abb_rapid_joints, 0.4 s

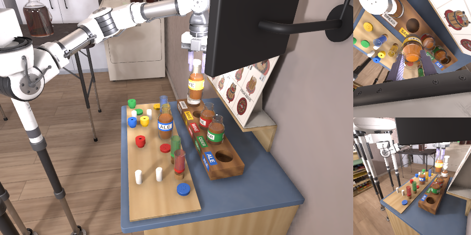R joints -61 104 79 81 77 103 88, 775 177 264, 0 -1 -100, 93 -37 0, 36. Torso joints 623. Base. Camera 674 -652 606, 3 83 -56, 100 -3 1
MoveAbsJ [-60.6,104.2,78.5,81.1,77.1,103.0,88.3], vmax, fine, tool0;
g_MoveTo 36.3;
Set_torso [622.8];
Set_base [0.0,0.0,0.0];

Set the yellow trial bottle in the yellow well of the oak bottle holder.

MoveAbsJ [-59.1,98.9,83.4,76.7,82.7,97.8,95.9], vmax, fine, tool0;
g_MoveTo 30.5;
